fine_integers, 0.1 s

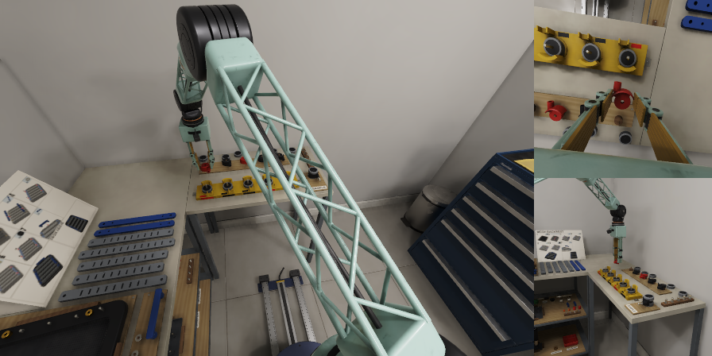R 935 367 111, 2 1 -100, 0 100 1, 51. Base. Camera 62 196 780, 72 -13 -68, -17 -99 0
93509,36701,11149,-6,31201,79,5132,0,0,0

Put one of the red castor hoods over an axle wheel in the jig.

88132,36723,11249,-10,31446,-21,4193,4,-1,0
